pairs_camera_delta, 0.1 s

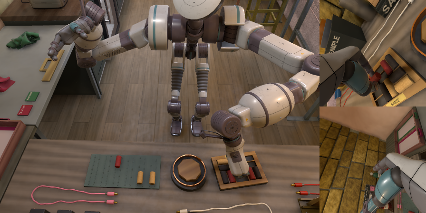R -346 -232 873, 28 64 -72, -88 47 8, 119, tips 21 -14 152, 30 130 154, 6 130 155. L 333 248 943, 48 36 80, -13 -87 47, 7, tips 22 -39 153, 23 -77 155, 9 -56 79. Base. Camera 981, -4 -62 -78

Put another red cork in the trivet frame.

R: position x=+0 y=+0 z=+0 | L: position x=+2 y=+2 z=+1 rotation rx=-0.3 ry=+0.0 rz=-0.6 grip=-7 thumb thumb_x=+1 thumb_y=-10 thumb_z=-2 index index_x=+1 index_y=+9 index_z=-2 middle middle_x=+0 middle_y=+1 middle_z=+1 | base forward=+0 left=+0 turn_left=+0.0
